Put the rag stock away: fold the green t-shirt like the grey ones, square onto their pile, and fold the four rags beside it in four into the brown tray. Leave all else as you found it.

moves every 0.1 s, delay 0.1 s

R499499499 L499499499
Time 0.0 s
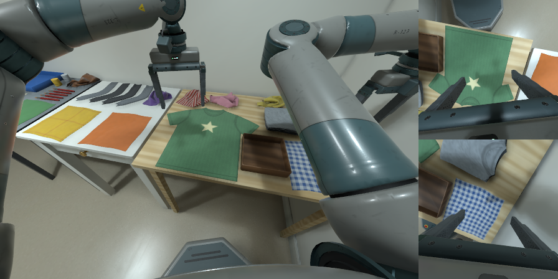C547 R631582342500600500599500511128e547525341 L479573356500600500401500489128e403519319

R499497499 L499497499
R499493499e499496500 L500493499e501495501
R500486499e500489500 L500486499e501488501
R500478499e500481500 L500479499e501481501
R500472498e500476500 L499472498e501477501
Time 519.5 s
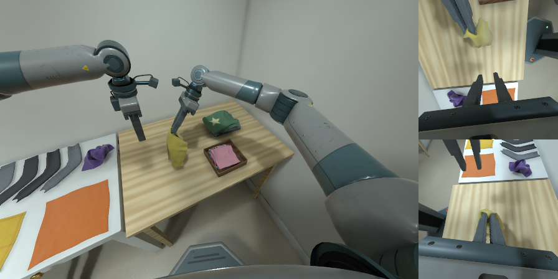C547 R459612366449580469470517594008e569567344 L435598342493600496546500411030e369533301

R492480505502516485500 L482501486503512494500
R492480505502517485500 L482501487503512494500
R492481505502517486500 L482502487503513495500
R492482506502518486500 L482502487502513495500
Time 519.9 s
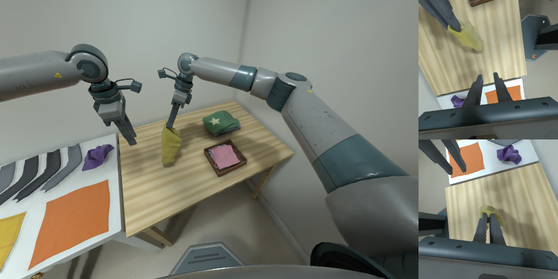C547 R456605368460589480492518598008e562554345 L429599338500600500533500406030e360536292

R491483506503518487500 L483503488502514495500
R491484506503518488500 L483502489503514495500e481509473
R491485505503519489500 L483503489503514496500e483508474
R491486505502519489500 L484503490503513497500e485507476
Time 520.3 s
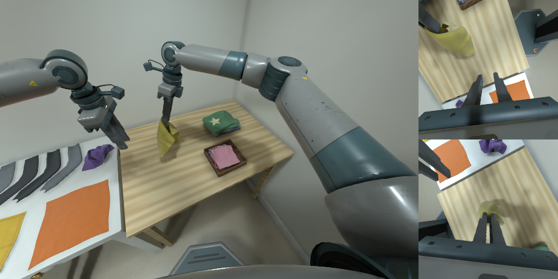C547 R453600370471595490515515598008e553544345 L423600334506600503517502402030e352540282

R491487504502520490500 L484504490503513497500
R491488505502520491500 L484505492503513497500
R490488505503520492500 L484507492503514498500
R490489504503520492500e468481489 L484509493503514498500
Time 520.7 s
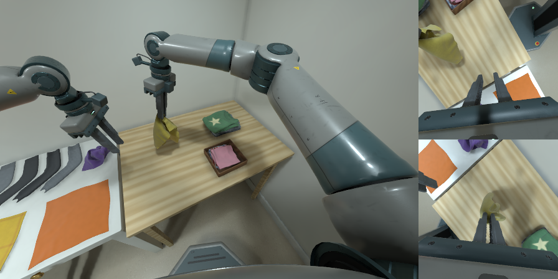C547 R450596372480598497539510591008e543536343 L417602332511599505502505400030e347542273

R489489504504521492500 L485510493503514498500
R489490504504521493500 L485511494503514498500
R489491503504520494500 L485512494503514499500
R490492503503519495500 L486512496503513500500
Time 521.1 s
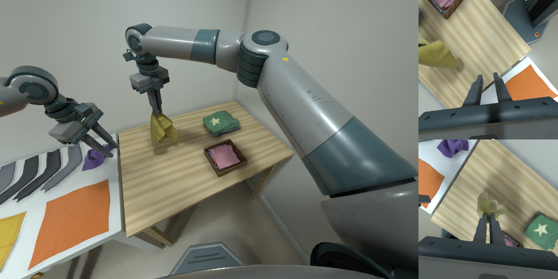C547 R445593374490599505561502579008e533529339 L411606330514599507485509402030e343546266

R491493503503517496500 L489510497502512500500
R493495502502514497500 L491508498502510500500
R495496501502511498500 L493506498502507500500
R497497500501507499500 L496504498501505500500
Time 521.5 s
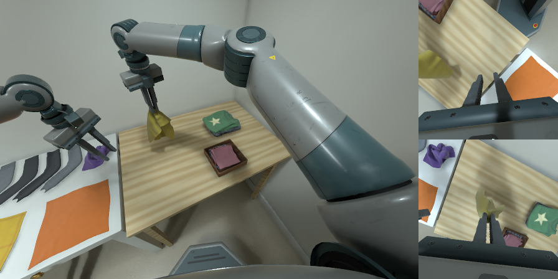C547 R442591375496600509575497566008e524527335 L407610329516598507472511405030e341548261

R499498499501504500500
hold
L501499499
hold
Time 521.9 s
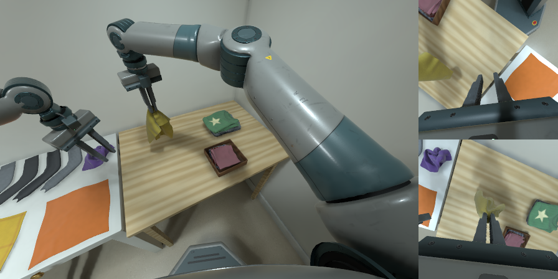C547 R441591376497599510578496562008e522527335 L406611329516598507469512406030e341549259

hold
hold
hold
hold
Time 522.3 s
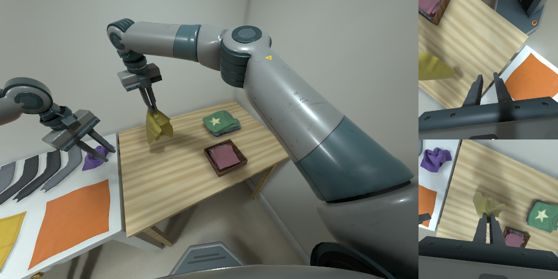C547 R441591376497599510578496562008e522527335 L406611329516598507469512406030e341549259

hold
hold
hold
hold
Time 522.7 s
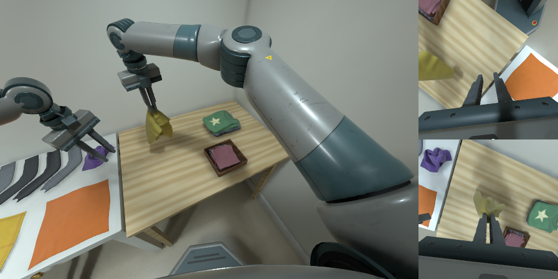C547 R441591376497599510578496562008e522527334 L406611329516598507469512406030e341549259

hold
hold
hold
hold
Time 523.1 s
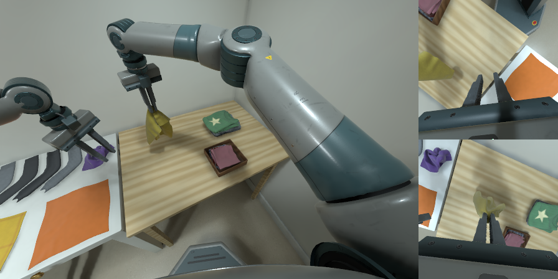C547 R441591376497599510578496562008e522527335 L406611329516598507469512406030e341549259

hold
hold
hold
hold
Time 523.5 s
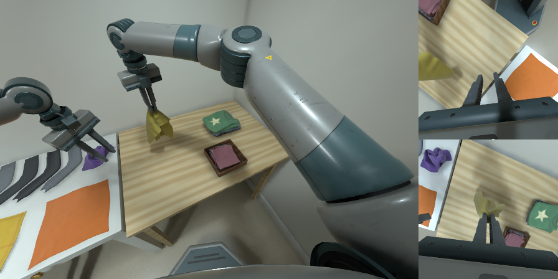C547 R441591376497599510578496562008e522527335 L406611329516598507469512406030e341549259

hold
hold
hold
hold
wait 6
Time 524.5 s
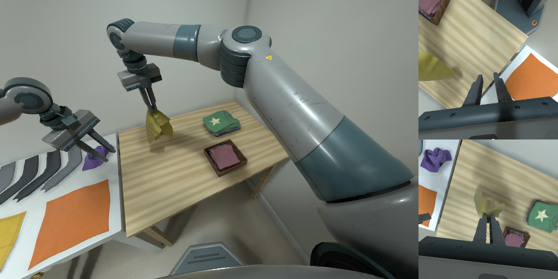C547 R441591376497599510578496562008e522527334 L406611329516598507469512406030e341549259

hold
hold
hold
hold
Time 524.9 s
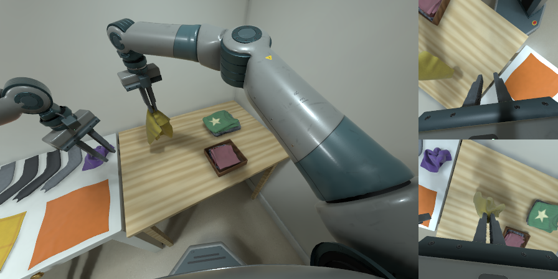C547 R441591376497599510578496562008e522527335 L406611329516598507469512406030e341549259

hold
R502501499 L500499500501500500510
R502504499 L499499501501501500500
R502510499499500499500 L497499502501503501500
R501515499 L496499503501505501500
R501520499498500499500 L495499506501506501500
